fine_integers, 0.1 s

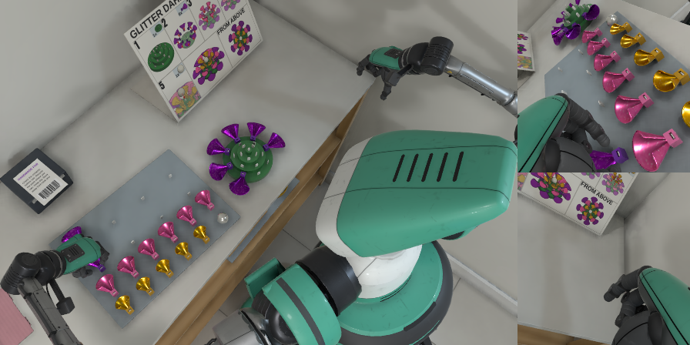R 388 -331 1032, -1 -1 -100, 100 -1 -1, 52, tips 15 1 125, 15 92 126, 6 43 74, -10 40 66, -22 39 59. L 427 471 856, 0 1 -100, -18 98 1, 12, tips 15 -28 124, 15 -66 125, 6 -44 74, -10 -40 66, -21 -39 59. Camera 27 384 1938, 31 -32 -89, -59 -80 8
38775,-33132,103238,-22283,-22123,192,5162,1465,120,12478,1497,9219,12587,625,4347,7447,-983,4022,6591,-2154,3927,5950,42656,47116,85641,-2767,31255,96,1174,1475,-2798,12427,1520,-6557,12547,582,-4388,7449,-1022,-4046,6596,-2148,-3879,5945

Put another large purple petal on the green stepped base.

38760,-33139,103239,-22279,-22125,189,5162,1533,98,12411,1494,9234,12585,626,4347,7456,-992,4031,6642,-2116,3907,5992,42582,47076,85406,-2771,31263,129,1158,1462,-2776,12431,1491,-6540,12543,568,-4402,7474,-1025,-4042,6533,-2126,-3879,5914
